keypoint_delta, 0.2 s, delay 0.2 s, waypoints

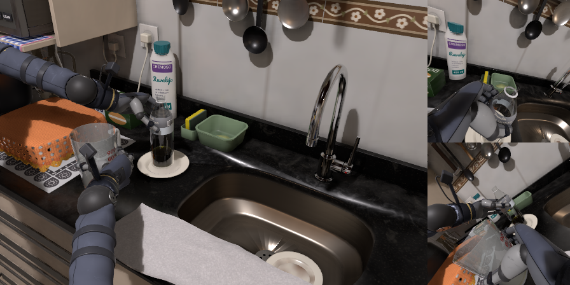R -267 524 794, -65 24 72, 74 0 67, 93, tips 14 -7 124, 20 103 125, 4 99 126, -12 96 122, -28 97 106. L -131 486 923, 74 62 -25, -31 0 -95, 56, tips 17 -8 124, 21 -79 125, 3 -78 126, -13 -74 121, -27 -73 109. Camera 635, 1 51 86, 100 -3 0

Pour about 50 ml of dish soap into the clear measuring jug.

R522455432538532538534528494t501529502i500490502m500492500r500496500l500501500 L500498499504501515495500488t501468494i500517497m501510498r501504499l500499500
